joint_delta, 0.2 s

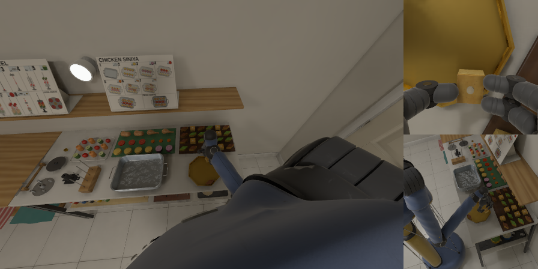R joints -9 9 -2 119 25 -112 -13, 514 -312 69, 0 0 -100, 99 -11 0, 29, tips 0 -27 158, 15 24 160, -15 24 160. Torso joints 930. Base. Head -29 52. Camera 119 -42 950, 54 -30 -78, -48 -88 0

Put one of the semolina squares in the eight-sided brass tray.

R475499481524487505488485t500503499i500498499m500497499 B500500500 E501500
